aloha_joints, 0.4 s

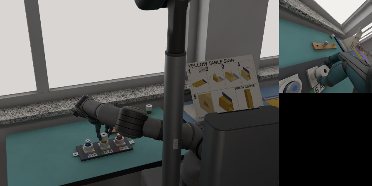R joints -95 65 -73 87 27 66 82, 426 286 65, 0 3 -100, 59 -81 -2, 27, tips 11 18 104, 20 57 105, 5 58 105. Torso joints 494. Base. Camera -775 436 792, 89 -23 -40, -25 -97 -1
[-1.664, 1.133, -1.266, 1.511, 0.466, 1.153, 1.439, 0.33, 0.011, 0.018, 0.104, 0.020, 0.057, 0.105, 0.005, 0.058, 0.105, 0.494, 0.000, 0.000, 0.000]

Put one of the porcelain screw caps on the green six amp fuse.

[-1.184, 1.330, -1.196, 0.802, 0.689, 1.955, 2.343, 0.15, 0.015, 0.032, 0.101, 0.019, 0.052, 0.104, 0.005, 0.053, 0.103, 0.494, 0.000, 0.000, 0.000]
